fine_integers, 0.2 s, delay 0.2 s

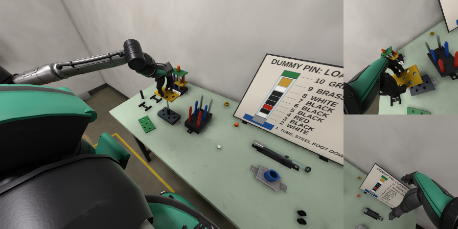R 564 -88 1314, 0 0 -100, 100 0 0, 96, tips 15 -12 123, 21 106 124, 4 106 125, -13 107 122, -28 104 102. L 413 357 1030, 3 2 -100, -99 -11 -3, 32, tips 12 -24 123, 25 -77 126, 6 -65 122, -11 -42 56, -22 -41 51. Base. Head 39 43. Camera 100 52 1340, 51 45 -73, 62 -78 -5
56395,-8754,131406,-22203,-22200,42,9600,1494,-1203,12307,2111,10564,12424,395,10632,12533,-1255,10668,12163,-2815,10435,10223,41255,35735,103029,-23181,20645,-117,3199,1204,-2399,12336,2537,-7709,12646,582,-6486,12230,-1053,-4244,5597,-2188,-4133,5089,0,0,0,6748,7555

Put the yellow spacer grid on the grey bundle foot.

56373,-8782,131411,-22202,-22201,38,9600,1492,-1200,12307,2112,10562,12425,393,10631,12533,-1256,10666,12164,-2816,10434,10224,41286,35749,99498,-23186,20649,-110,1746,1661,-4161,11872,2279,-6046,12322,638,-6428,12228,-1077,-4271,5568,-2144,-4129,5084,14,-2,-1,6738,7546
